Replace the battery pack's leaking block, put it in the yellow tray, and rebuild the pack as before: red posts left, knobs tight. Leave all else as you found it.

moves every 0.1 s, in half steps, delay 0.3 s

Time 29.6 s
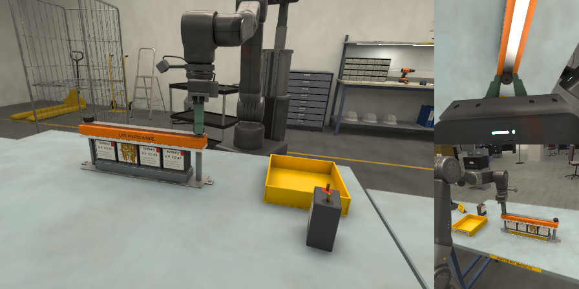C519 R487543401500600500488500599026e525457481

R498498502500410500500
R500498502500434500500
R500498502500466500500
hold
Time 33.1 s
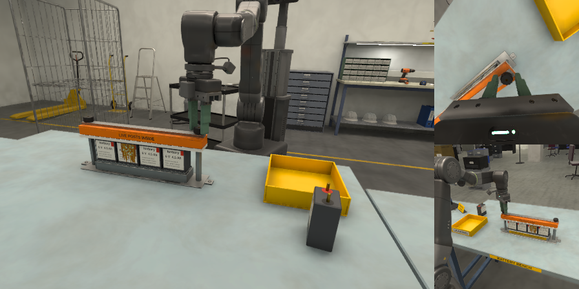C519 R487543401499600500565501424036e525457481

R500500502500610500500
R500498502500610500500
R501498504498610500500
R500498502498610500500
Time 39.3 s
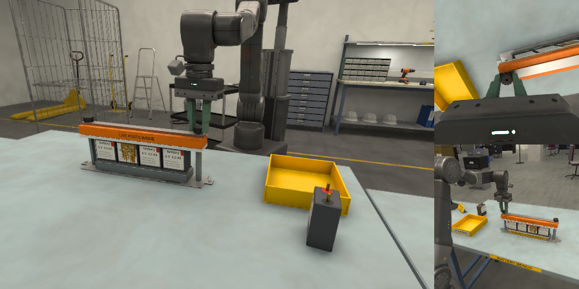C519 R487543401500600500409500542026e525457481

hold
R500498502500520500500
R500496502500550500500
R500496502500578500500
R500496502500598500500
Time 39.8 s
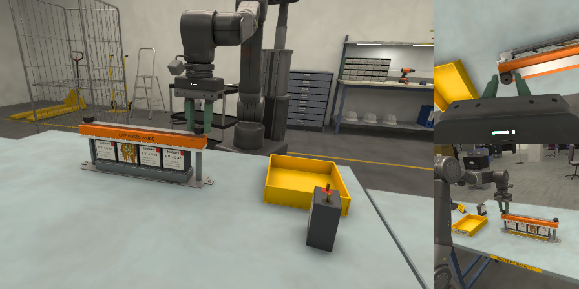C519 R487543401500600500410500543037e525457481

R500498502500608500500
R500498502500610500500
R500498502500610500500
R500498502500610500500
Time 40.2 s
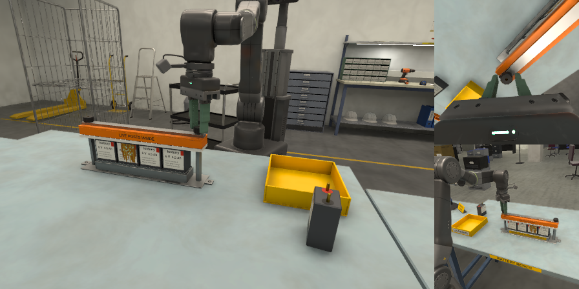C519 R487543401500600500443500582037e525457481

R500500502500608500500
R501500504500608500500
R501500504500610500500
R500498502500610500500
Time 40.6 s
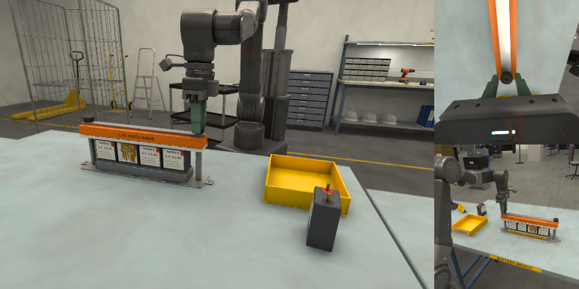C519 R487543401500600500523500597037e525457481

R500498502500610500500
R500498502500610500500
R500498502500610500500
R500498502500610500500
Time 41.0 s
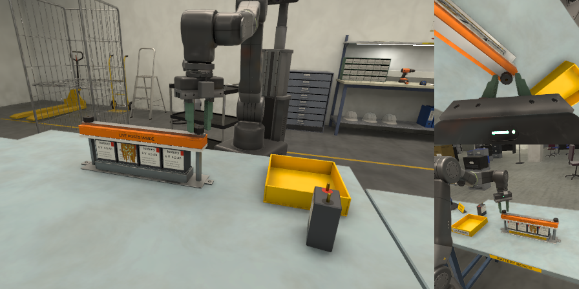C519 R487543401500600500591500541037e525457481

R500500502500610500500
R501500504500610500500
R501498504500610500500
R500498502498610500500
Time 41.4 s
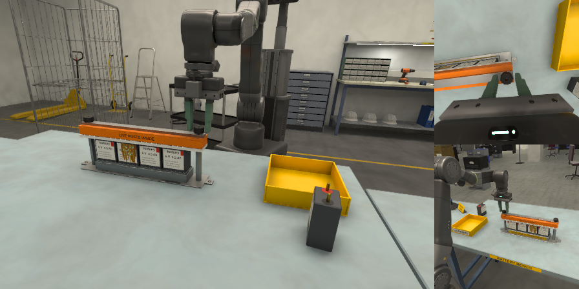C519 R487543401500600500592500460037e525457481

R500500502498610500500
R500498502500610500500
R500498502500610500500
R500500502500608500500
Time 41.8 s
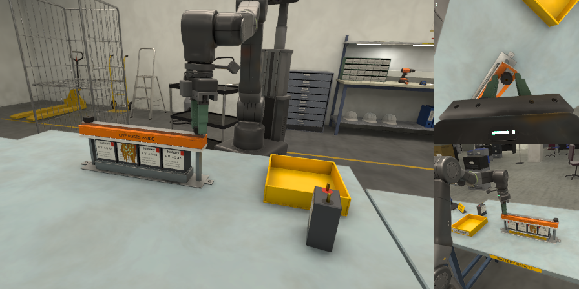C519 R487543401500600500542500409037e525457481

R501500504498608500500
R500498502498610500500
R500498502500610500500
R500498502500610500500
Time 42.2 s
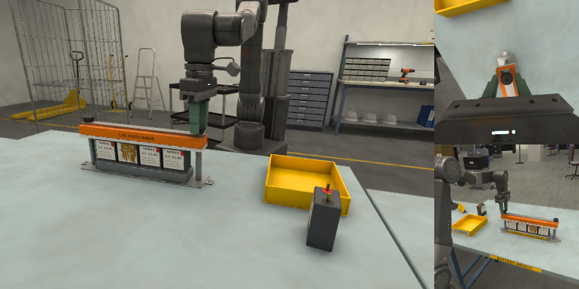C519 R487543401500600500453500412037e525457481

R500498502500600500500
R501498504498586500500
R501500504498558500500
R500498502500524500500
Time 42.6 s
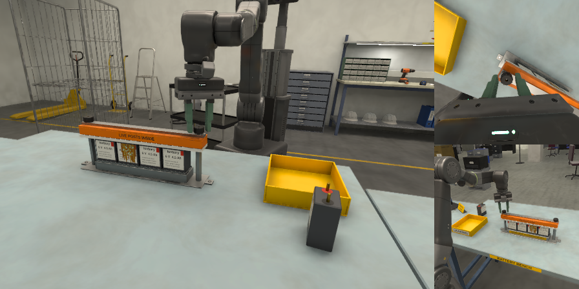C519 R487543401500600500403500475037e525457481

hold
R500500502500500500500
R501498504500500500463
hold
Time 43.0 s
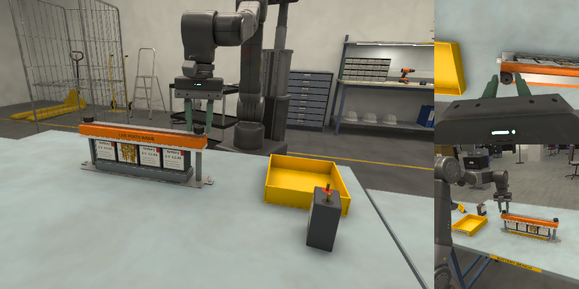C519 R487543401500600500400500509037e525457481

hold
hold
hold
hold
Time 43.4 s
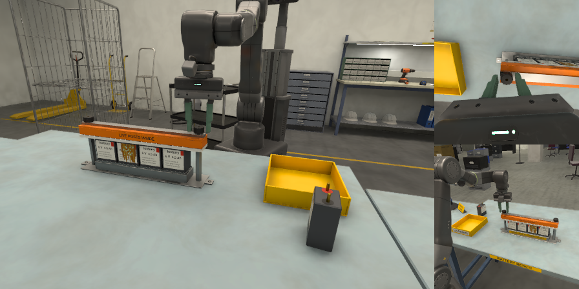C519 R487543401500600500400500509037e525457481

hold
R500498502500480500500
R500498502500450500500
R500498502500424500500
R500498502500404500500
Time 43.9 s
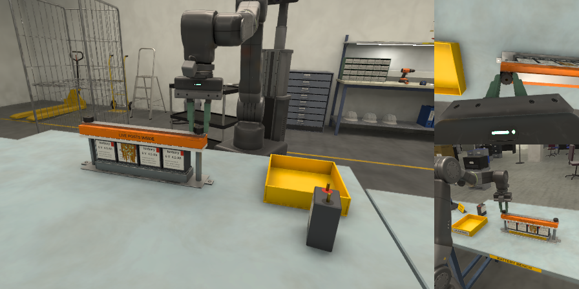C519 R487543401500600500400500507026e525457481

R500498502500394500500
R500498502500390500500
R500498502500390500500
R500498502500390500500
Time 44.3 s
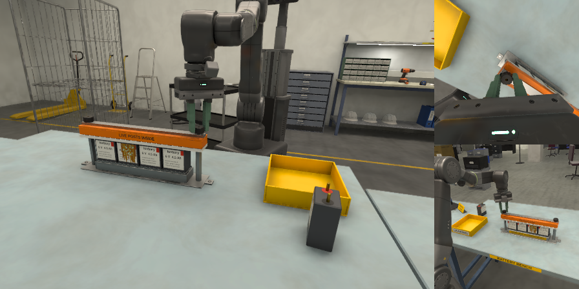C519 R487543401500600500414500449026e525457481

R500498502500390500500
R500498502500390500500
R501496504500390500500
R501496504500390500500
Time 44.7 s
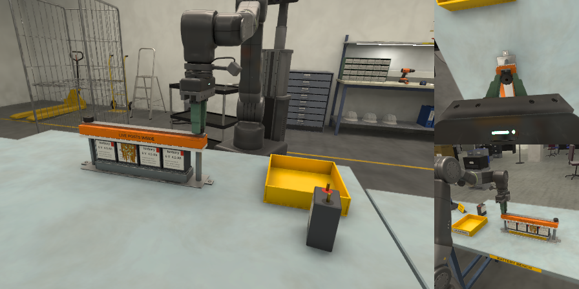C519 R487543401500600500480500402026e525457481

R501496504500390500500
R501496504500390500500
R501496504500390500500
R501496504500390500500
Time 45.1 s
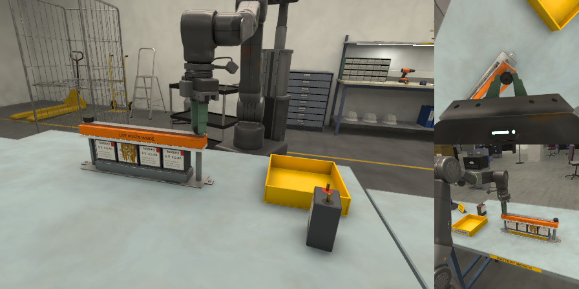C519 R487543401500600500559500419026e525457481

R501496504500390500500
R501496504500390500500
R501496504500390500500
R501496504500390502500
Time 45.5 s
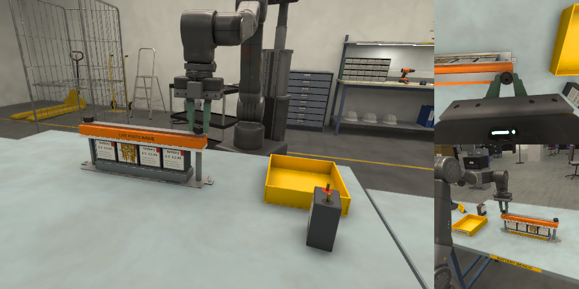C519 R487543401500600500599500489026e525457481

R501496504500390502500
R501494504500392500500
R501494504500392500500
R499494504500390500500
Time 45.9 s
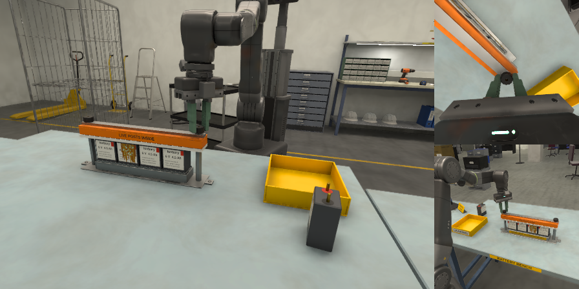C519 R487543401500600500575500566026e525457481

R499494504500390500500
R499494504500390500500
R500494502500390500500
R500494502500390500500
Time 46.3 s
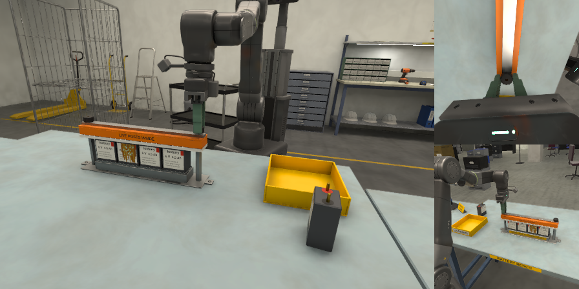C519 R487543401500600500503500600026e525457481

R500494502500400500500
R500494502500414500500
R500498502498442500500
R498500502498476500500
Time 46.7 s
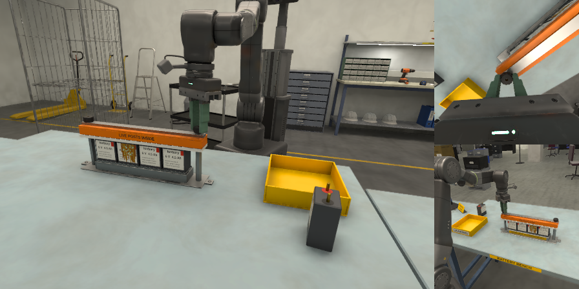C519 R487543401500600500429500570026e525457481

hold
hold
R503496504500502500500
R505480505500510500500
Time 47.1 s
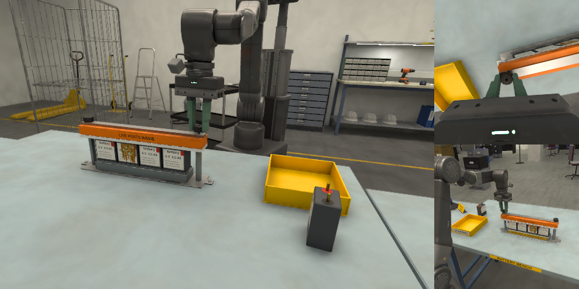C519 R487542401500600499409500542026e526457481

R509468507500526500500
R526474514500554500500
R542490524500580500500
R551502529500590500500
R551508529500592500500
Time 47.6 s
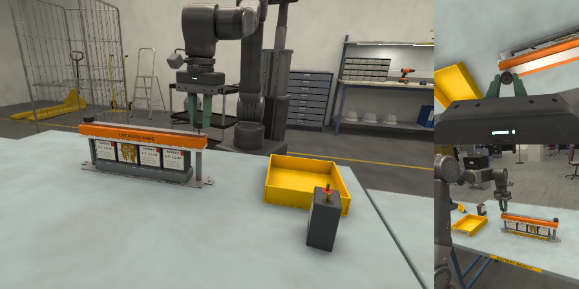C519 R488540401500600500412500547026e526456483

R549514527500594500500
R546518525500594498500
R540528522500594498500
R533538519500594500500
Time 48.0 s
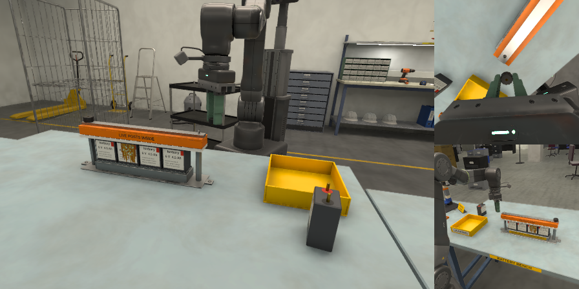C519 R498539407499600500461500592026e531453489

R526546514500594500500
R518550512500594500500
R511554508500594500500
R507554505500594500500
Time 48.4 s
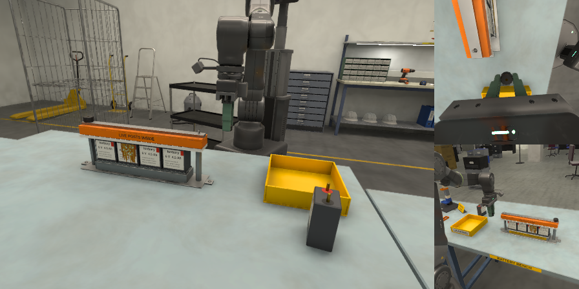C519 R507545411500600500531500595026e534451493

R503554504500594500500
R500556502498594500500
R500556502498594500500
R501554504500594500500
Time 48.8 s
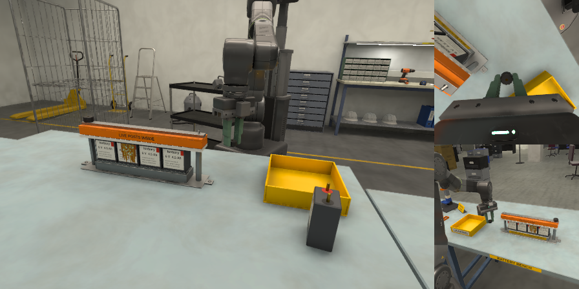C519 R510557413500600500585500552026e534453489

R498550502500586498500
R498544502498574500500
R500534502500546500500
R502524502500516500500
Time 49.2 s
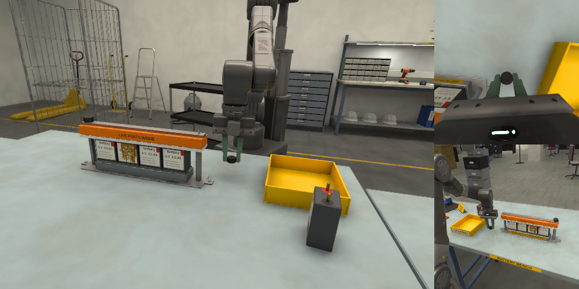C519 R510570413499600500599501484026e534455483

R500512502
hold
R498502502500500500500
hold
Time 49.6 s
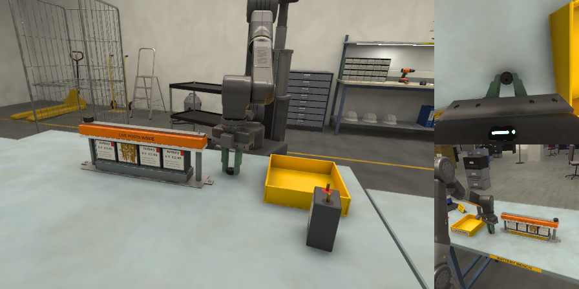C519 R510577413500600500587500450026e533458478

R500498502
hold
hold
hold
R500498502500500500516
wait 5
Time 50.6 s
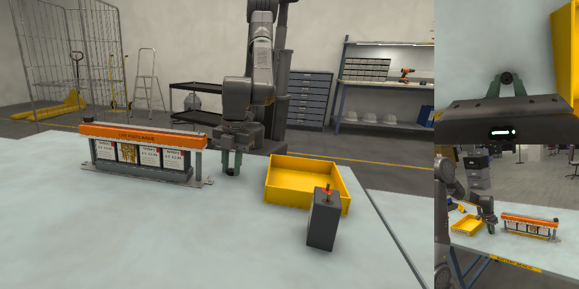C519 R510578413500600500587500450026e533458478

R498498502
R498478502498506500500
R498452502498516500500
R501424504500538500500
R501402504500562500500
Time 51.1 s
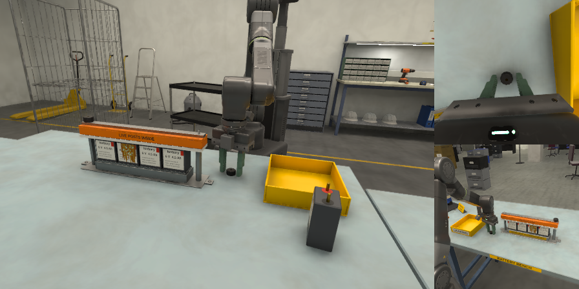C519 R510578413500600500587500450042e533458478

R494390503500574500500
R484390502500576500500
R460406506500576500500
R435422510500576500500
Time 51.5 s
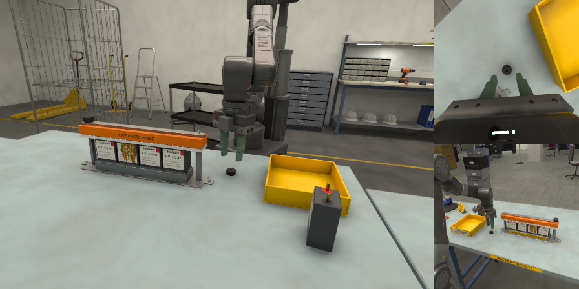C519 R510563413500600500569500428042e534454487

R411448511500576498500
R397472511500576500500
R391488512500576500500
R391492514500576500500
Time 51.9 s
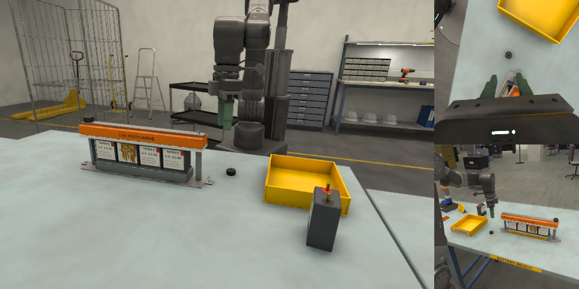C519 R501542414499600500519500402042e532451495

R391494514500576500500
R391494514500576502500
R391494514500576502500
R393492514500574502500
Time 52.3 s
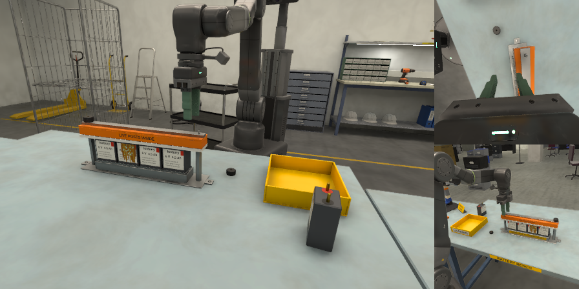C519 R478538416501600500462500408042e524453492

R393492514500574502500
R391492514500576500500
R391492514498576500500
R393494512498576502500
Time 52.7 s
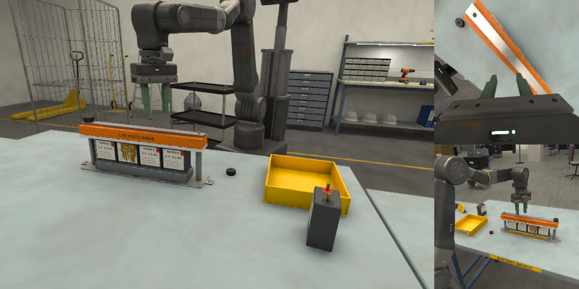C519 R454536418500600500418500443042e513457487

R393492512500576502500
R393494512500576500500
R407512512500572500500
R425534511500564502500
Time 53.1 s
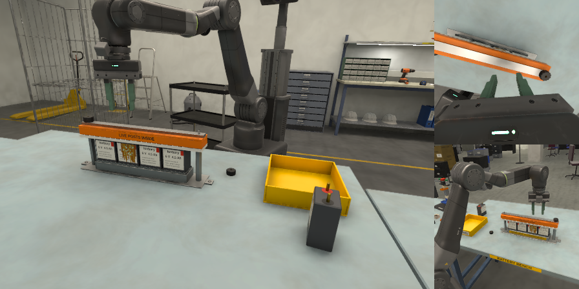C519 R430535421500600500400500498042e499465481

R456542506500542502500
R486540502
R502522502
R504508501500500502500
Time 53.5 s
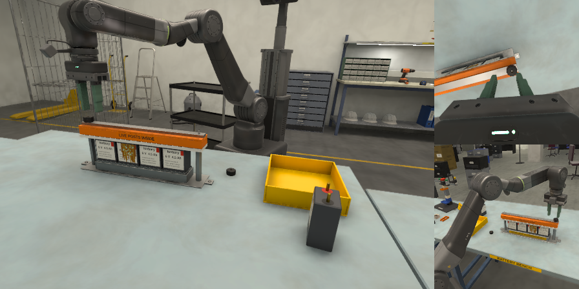C519 R409538423500600500413500549042e485476476

hold
R502498500500500500500
hold
R502498502500500500460
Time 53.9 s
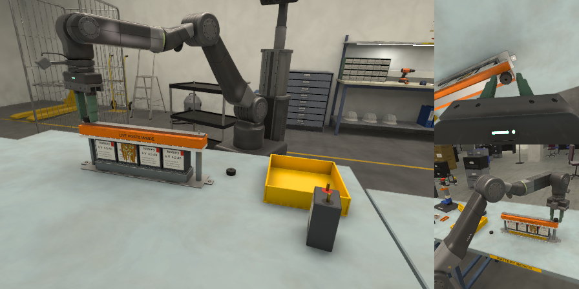C519 R407544423500600500417500556042e483478476

R502498502500500500460
R502498502500500500460
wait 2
R500498502500500500490
R500498502500498500490
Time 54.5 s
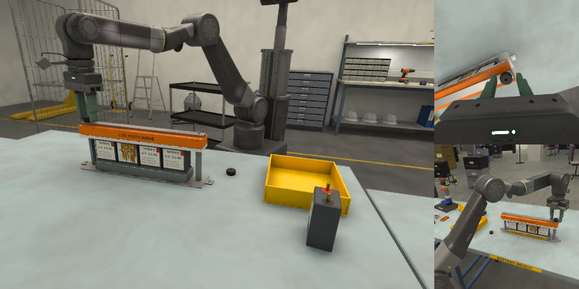C519 R407544423500600500417500556042e483478475

R500498502500476500490
R500498502500444500500
R500498502500416500500
R500498502500400500500
R500498502500392500500
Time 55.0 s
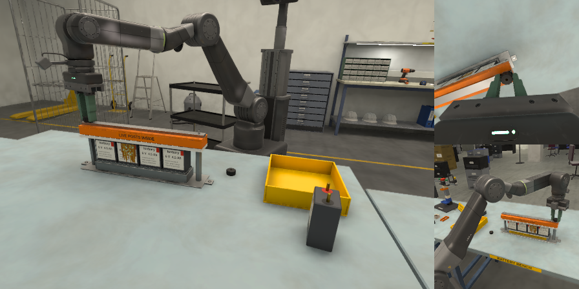C519 R408544423500600500413500550026e483478475

R500498502500390500500
R500498502498392500500
R502498502500392500500
R502498502500390500500
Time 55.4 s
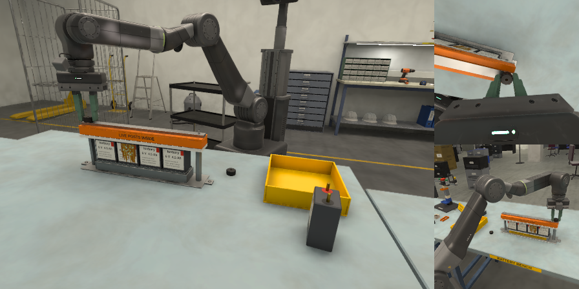C519 R407544423500600500402500481026e483478475

R502498502500390500500
R502498502500390500500
R502498502500390500500
R502498502500392500500
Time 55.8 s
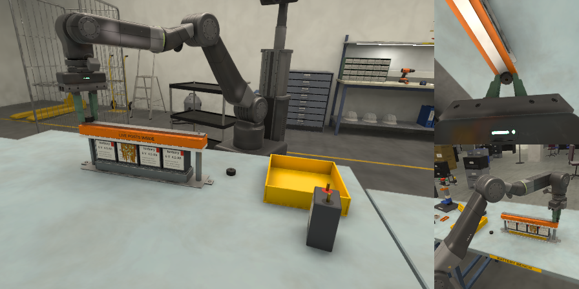C519 R407544423500600500447500415026e483478475

R502498502500392500500
R503498504500390500500
R503498504500390500500
R503498504500390500500
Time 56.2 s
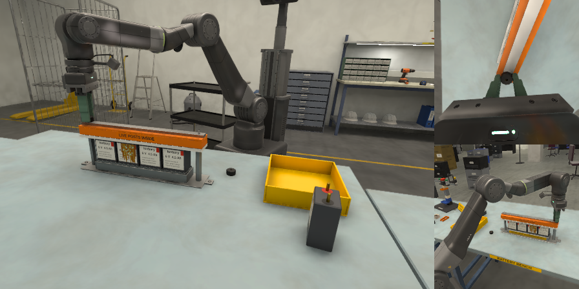C519 R407544422500600500516500401026e483478475

R503498504500390500500
R501498504500392500500
R501498504500392500500
R501498504500390500500
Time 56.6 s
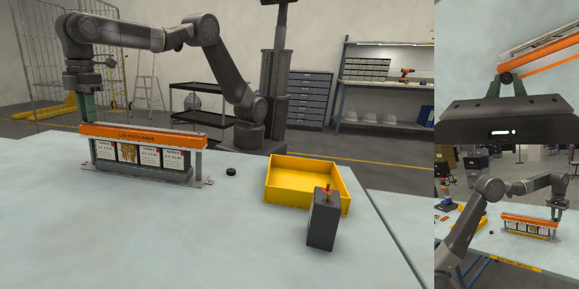C519 R407544422500600500583500445026e483478475

R501498504500390500500
R501498504500392500500
R501498504500392500500
R499498504500390500500
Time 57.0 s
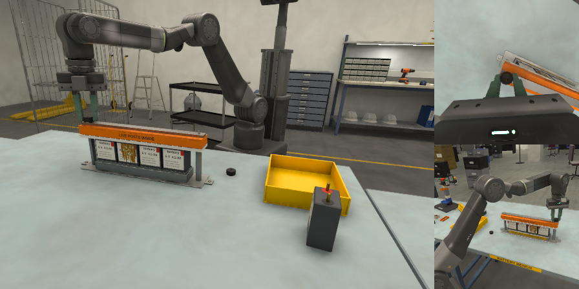C519 R407544422500600500594500534026e484478475

R498498502502390500500
R498498502502390500500
R498498502500392502500
R498498502500404502500
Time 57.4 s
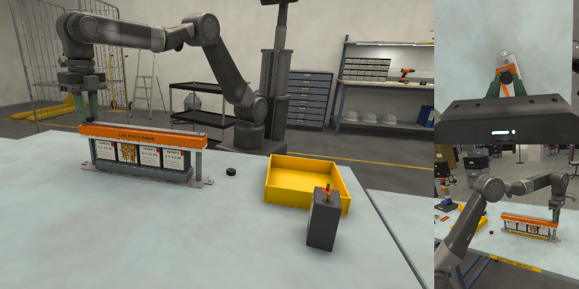C519 R408544422500600499539501592026e484478476

R498498502500420502500
R498498502500450502500
R498498502500480502500
hold
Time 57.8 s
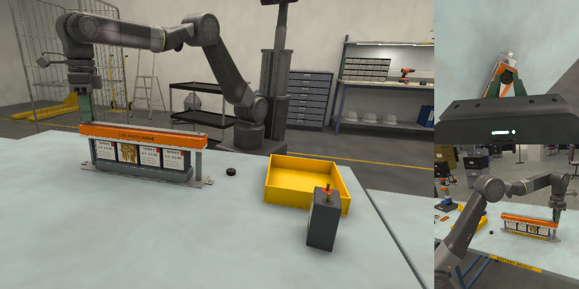C519 R408544422500600500463501593026e483478475

hold
R502498502500500500500
hold
hold
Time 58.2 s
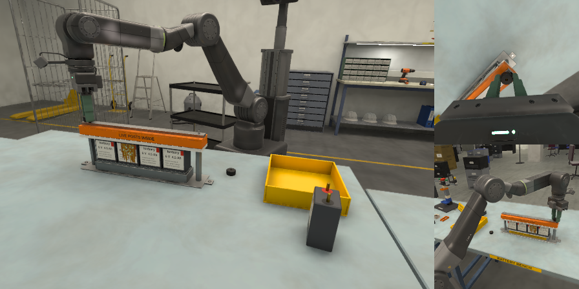C519 R408544423500600500442500582026e483478475

hold
R500498502500500500511
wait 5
R502498500500508500500
R502498500500536502500
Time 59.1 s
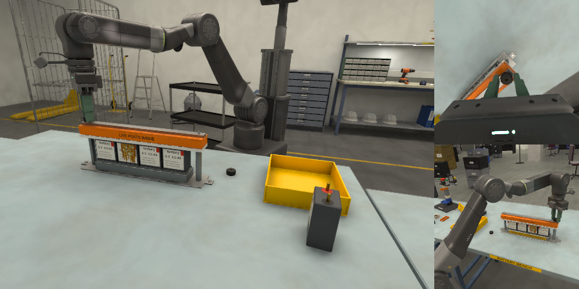C519 R407544423501600500442501581037e483478476

R500500500500564502500
R500498502500588500500
R500498502500604500500
R502498502500610500500
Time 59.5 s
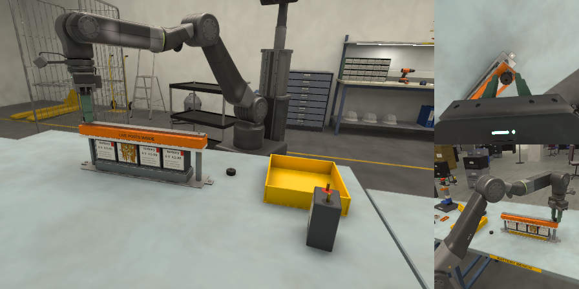C519 R407544422500600500452500588037e483478475

R504498499500610500500
R502498500500610500500
R502500502500610500500
R502500502500608500500
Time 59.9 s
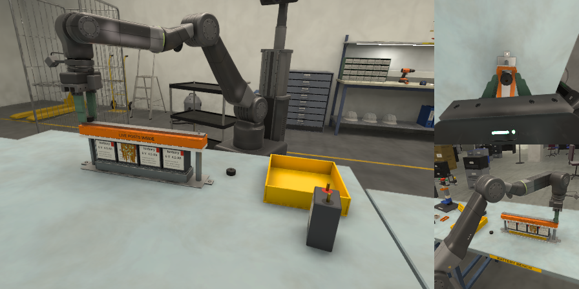C519 R407544423500600500513500599037e483478475

R502498502500608500500
R502498502500610500500
R502498502500610500500
R502498500500610500500
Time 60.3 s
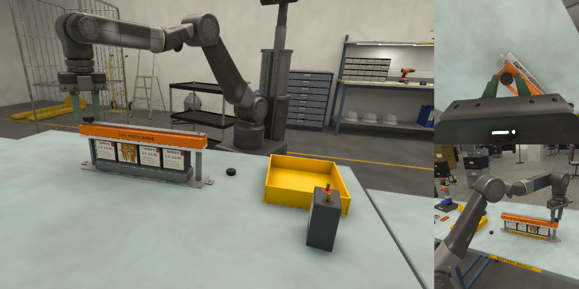C519 R407544422500600500587500549037e483478475

R500498500500610500500
R500498502500610500500
R502498502500610500500
R502498502500610500500
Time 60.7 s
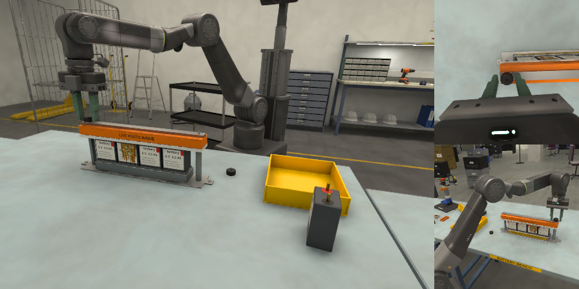C519 R407544422500600500595500469037e483478475

R502498502500610500500
R502500502500610500500
R502498502500610500500
R502498500500610500500
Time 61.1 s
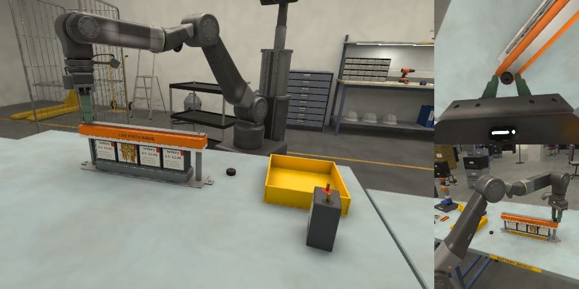C519 R407544422500600500541500409037e483478475

R502498500500610502500
R502500502500608502500
R502498502498608500500
R500498502498610500500
